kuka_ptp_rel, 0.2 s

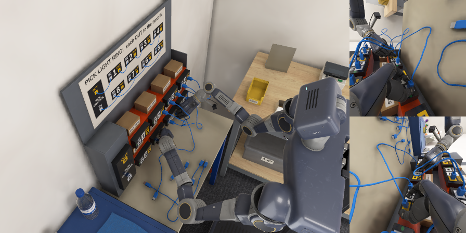R joints 34 41 -17 57 62 -77 -127, 638 -297 109, 67 1 -74, 0 100 1, 22, tips 15 21 124, 15 73 125, 7 44 74, -10 41 65, -22 40 59. L joints 5 52 -59 56 57 -40 -81, 647 -77 109, 69 -3 -72, 14 99 9, 1, tips 19 -37 124, 16 -61 125, 6 -45 62, -10 -43 56, -22 -41 51. Torso joints 654. Base. Camera 194 637 1280, 30 -58 -76, -89 -46 1

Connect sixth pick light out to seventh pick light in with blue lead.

R: SET_ring({ring_x 0.0, ring_y -0.9, ring_z 0.3})
R: SET_little({little_x 0.8, little_y -1.0, little_z 0.9})
L: PTP_REL {A1 0.46, A2 -0.75, A3 0.05, A4 0.73, A5 -0.48, A6 0.43, A7 0.57}
L: GRIP(0.4)
